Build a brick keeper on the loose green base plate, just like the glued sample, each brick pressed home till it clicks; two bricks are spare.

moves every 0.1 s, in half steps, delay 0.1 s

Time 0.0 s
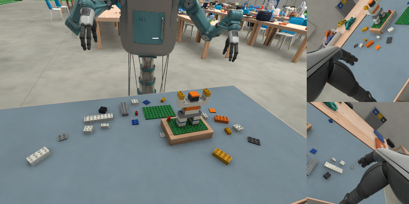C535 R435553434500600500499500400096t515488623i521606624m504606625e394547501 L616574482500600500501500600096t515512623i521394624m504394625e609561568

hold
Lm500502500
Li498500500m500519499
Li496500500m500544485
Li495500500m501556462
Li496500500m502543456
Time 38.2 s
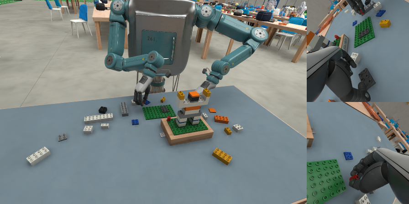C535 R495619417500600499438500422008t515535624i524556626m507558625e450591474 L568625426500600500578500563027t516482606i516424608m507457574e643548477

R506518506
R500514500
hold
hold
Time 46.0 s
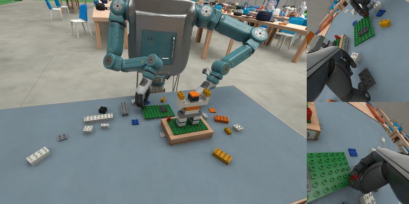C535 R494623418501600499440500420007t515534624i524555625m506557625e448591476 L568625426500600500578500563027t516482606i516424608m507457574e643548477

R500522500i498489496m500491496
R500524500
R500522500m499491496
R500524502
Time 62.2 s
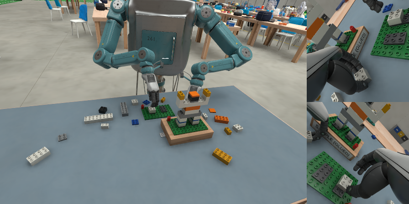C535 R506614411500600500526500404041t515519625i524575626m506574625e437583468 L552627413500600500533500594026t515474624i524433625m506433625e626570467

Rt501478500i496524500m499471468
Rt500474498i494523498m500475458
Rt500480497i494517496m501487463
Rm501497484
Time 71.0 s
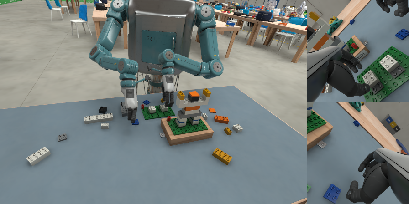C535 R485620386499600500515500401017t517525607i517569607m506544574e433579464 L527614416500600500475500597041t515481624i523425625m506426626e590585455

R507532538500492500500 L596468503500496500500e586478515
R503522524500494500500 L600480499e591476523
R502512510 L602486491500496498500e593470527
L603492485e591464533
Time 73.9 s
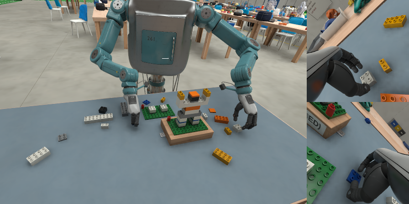C535 R486631391500600499520500402013t517528607i517567608m506544574e432583469 L609621386500600500464500593041t515481624i524426625m507426625e636560473

Rt500502500i500494500
Rt500499499i501497498
Rt500501498i501496497m500500498
Rt500502498m500500497
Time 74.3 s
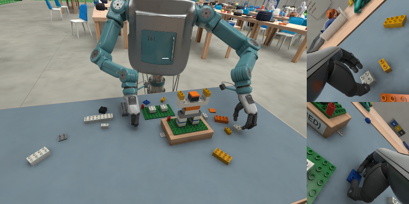C535 R486631391500600499520500402012t517527607i518564608m506544574e432583469 L609621386500600500464500593041t515481624i524426625m507426625e636560473

Rt500505499i500495499m500500497
Rt500504499m500500497
Rt501504499i501495499m500500497
Ri501497499m500500497
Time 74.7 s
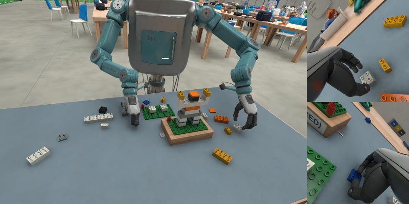C535 R486631391500600500520500402008t517530606i518561607m506544570e432583469 L609621386500600500464500593041t515481624i524426625m507426625e636560473

Ri501496498m500500497
R500500500t501505498i501494498m500500497
R500492500t500505497i501493497m500500497
R502480502t500506497m500500497e492490492
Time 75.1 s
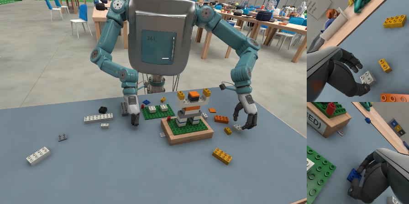C535 R486631391500600500520500402008t518530607i518562608m506544566e432583469 L609621386500600500464500593041t515481624i524426625m507426625e636560473

R512466510500498500500
R523460521500496500500m500501498
R539456537500494500500
R554454552500494500500
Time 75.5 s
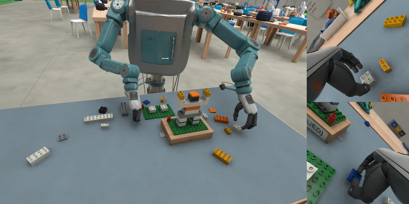C535 R489624394500600499522499402008t518530607i518562608m506544564e431582469 L609621386500600500464500593041t515481624i524426625m507426625e636560473

R562460560500494500500
R562470560502494500500
R552486552502494500500
R541502539
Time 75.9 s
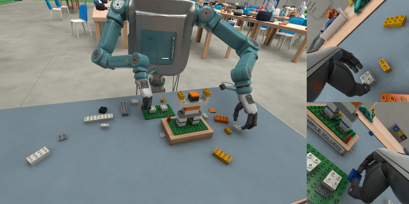C535 R502616407500600499526499403008t518530607i518562608m506545563e436584469 L609621386500600500464500593041t515481624i524426625m507426625e636560473

R523514521500498500500
R508518508
R500514500
hold
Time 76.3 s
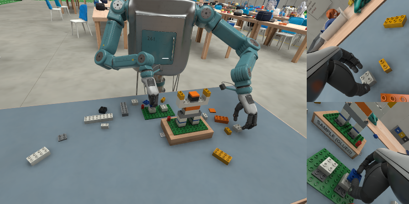C535 R506619411500600500528500404008t518530607i518562608m506545563e437586471 L609621386500600500464500593041t515481624i524426625m507426625e636560473

R500502500
hold
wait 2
R500504502500496500500
R500508504500494500500
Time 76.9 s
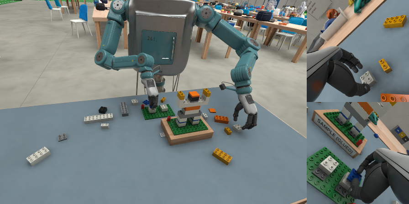C535 R506620411500600499528500404008t518530607i518562608m506545563e437586471 L609621386500600500464500593041t515481624i524426625m507426625e636560473

R500510504
R500508502500498500500
R500508500
R500508500
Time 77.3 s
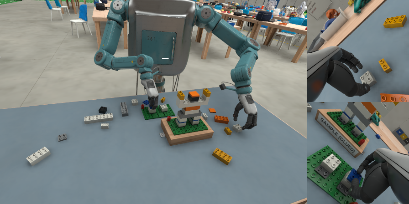C535 R506621411500600499531500405008t518530607i518562608m506545563e437586472 L609621386500600500464500593041t515481624i524426625m507426625e636560473

R500508500
R500508500
R500512500
R498516500
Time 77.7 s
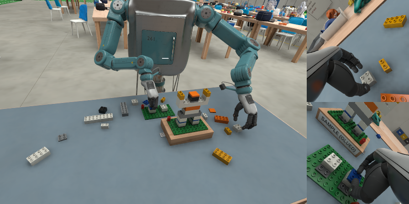C535 R506623411500600499531499405008t518530607i518562608m506545563e437587472 L609620386500600500464500593041t515481624i524426625m507426625e636560473

R498520502
R498520502
hold
hold
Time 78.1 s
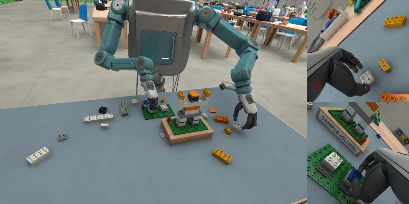C535 R506624411500600499531499405008t518531606i518562607m506545563e436587473 L609620387500600500464500593041t515481624i524426625m507426625e636560473

R500508500t499504499i501494498
R500502500t500501500i501498500
R500500500t500499500i500501500
Rt500498500
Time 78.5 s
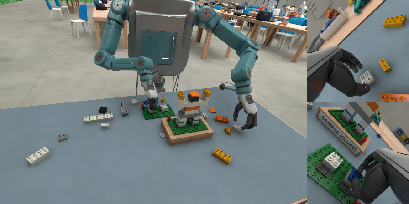C535 R506624411500600499531500405008t518531606i518562607m506545563e437587473 L609621386500600500464500593041t515481624i524426625m507426625e636560473

R500500502t499497500i499502500
R500498502t499497500i499503500
R500490500500498500500t499496500i499505500e494492492
R498482504500496500500t500497500m500499502
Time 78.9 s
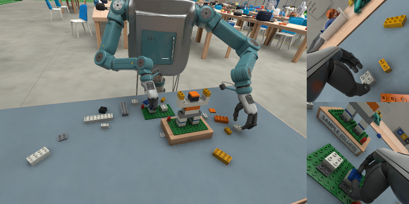C535 R506623412500600500531500405013t517527606i518565607m506545563e436587472 L609621386500600500464500593041t515481624i524426625m507426625e636560473

R493482516500490500500m500499506
R489486532500482500500m500498507
R484492548500472500500i500501500m500499507
R482496559502466500500m500500505
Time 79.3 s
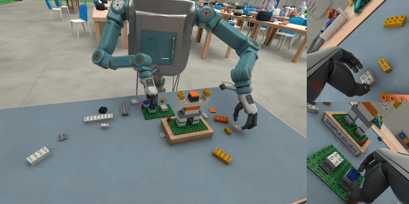C535 R504620416500600499540499408016t517525606i517568607m506543569e430585474 L609621386500600500464500593041t515481624i524426625m507426625e636560473

R480504565502464500500m500501504
R480510563500464500500
R484518552500468500500
R489522538502474500500
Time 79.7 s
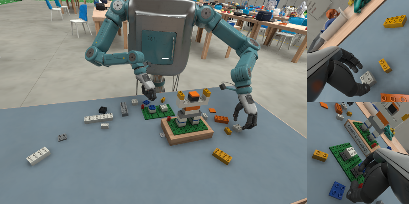C535 R500621429500600499562499422017t517525606i517569607m506544574e419584480 L609621386500600500464500593041t515481624i524426625m507426625e636560473

R493522522502482500500
R496518510500488500500
hold
hold
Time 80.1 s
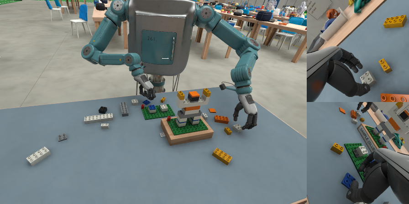C535 R499625434500600499572500430017t517525606i517569607m506544574e416583482 L609621386500600500464500593041t515481624i524426625m507426625e636560473

hold
R502510498
R502520496
R500528498
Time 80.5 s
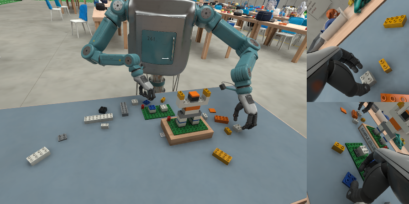C535 R499626433500600499571500430017t517525606i517569607m506544574e416583482 L609621386500600500464500593041t515481624i524426625m507426625e636560473

R500528500t500503500i500498500
R500520500t500505500i500496500
R500510500
R500504500i500496500
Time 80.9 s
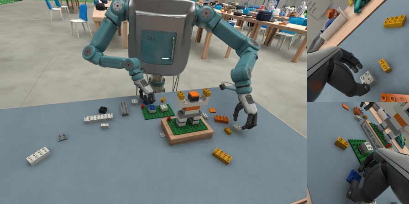C535 R499631433500600499571500430013t517528606i517567607m506544574e417584483 L609621386500600500464500593041t515481624i524426625m507426625e636560473

Ri500496500
Rt500501500i500496500
Rt500497500i501496500
Ri501495500
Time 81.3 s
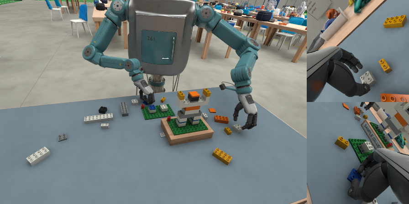C535 R499631433500600499571500430008t517530606i518563607m506544574e417585483 L609621386500600500464500593041t515481624i524426625m507426625e636560473

Rt500500499i500499500
Rt500505499i500498499m500500499
Rt501508498i501497498m500500497
Ri501495497
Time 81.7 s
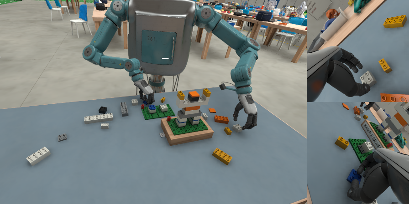C535 R499631433500600499571500430009t517529606i518561608m506544573e417585483 L609621386500600500464500593041t515481624i524426625m507426625e636560473

Rt501503499i501496498m500500497
R500500500i500496498m500500497
R500492500m500500497
R502482498500502500500t500503498m500500497
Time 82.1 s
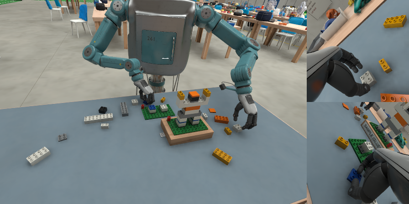C535 R499631433500600499571500430008t518530607i518562608m506544569e417584483 L609621386500600500464500593041t515481624i524426625m507426625e636560473

R508472492500510500500t500504498i501494498m500500497
R517466485500516500500t500503498i501495498m500500497
R531462475500524500500e541508471
R545460465500530500500m500501498
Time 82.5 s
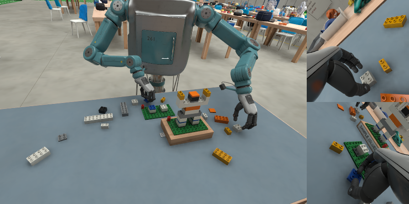C535 R501625431500600499565500424008t518530607i518562608m506544566e422585480 L609621386500600500464500593041t515481624i524426625m507426625e636560473

R553464460500534500500t499503498m500501499
R555468458500534500500
R555474456500532500500
R553480458500532500500
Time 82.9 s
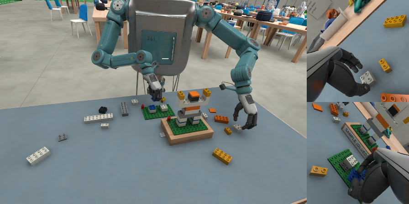C535 R512618423500600500545500411008t518530607i518562608m506545564e439587472 L609621386500600500464500593041t515481624i524426625m507426625e636560473

R545492463498528500500t500504498i501494497m500500499
R535504473498520500500t499505498i501493497
R518514487498510500500t500506497
R506518496t499505497m500500499
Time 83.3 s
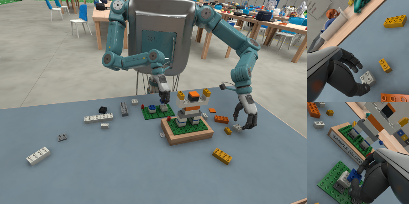C535 R521617416500600500529500404008t518530607i518562608m506545564e449587469 L609621386500600500464500593041t515481624i524426625m507426625e636560473

R500516500t500503498i501496498
R500508500500500500500m500500501
hold
Rt499503498
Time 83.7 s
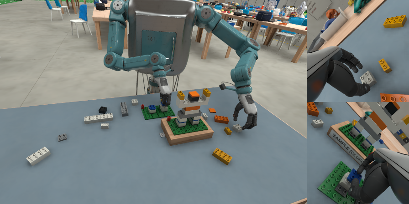C535 R522619415500600500528500404008t518530607i518562608m506545564e450588470 L609621386500600500464500593041t515481624i524426625m507426625e636560473

hold
hold
R498506502500498500500
R498512502500496500500
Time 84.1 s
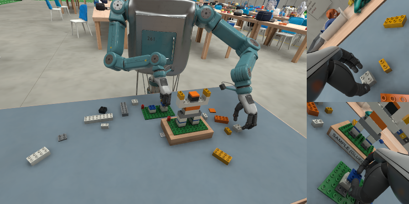C535 R521619415500600499528500404008t517531607i518562608m506545564e450588470 L609621386500600500464500593041t515481624i524426625m507426625e636560473

R500512502500496500500
R500510500
R500508500
R500506500
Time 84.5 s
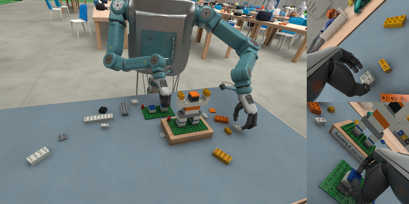C535 R521622416500600500530500405008t517531607i518562608m506545564e449588471 L609621386500600500464500593041t515481624i524426625m507426625e636560473

R500508500
R500512500
R500516502i501495497
R498520502t499504498i501494497
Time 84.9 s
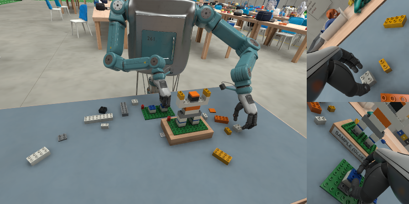C535 R521623416500600499530499405008t517531606i518562608m506545564e449589471 L609620386500600500464500593041t515481624i524426625m507426625e636560473

R498522502m500500499
R498522502t499505498i501492497e496500500
Rt500506498
Rt501507498m500500499
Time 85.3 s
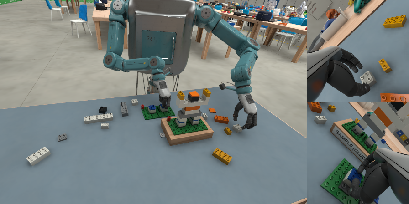C535 R521624416501600499530499405008t517531606i518563607m506545564e449589471 L609620387500600500464500593041t515481624i524426625m507426625e636560473

hold
hold
R498510502t501504499i501496499 L500512496
R498502502t499500500i500499500 L500522496
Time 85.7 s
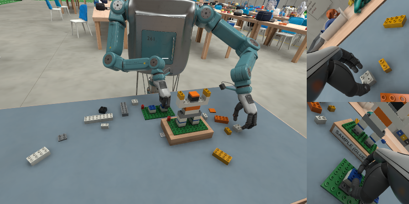C535 R521624416501600499530499405008t517531606i518563607m506545563e449589471 L609621386500600500464500593041t515481624i524426625m507426625e636561473

R498500502t500499500i500501500 L500530498
Rt500498500i500502500 L500528500t500497500i500503500m500503500
R500500500t500497500i500503500 L500520500t500495500i500505500m500505500
R500498500t500496500i500504500 L500510500i500505500m500505500
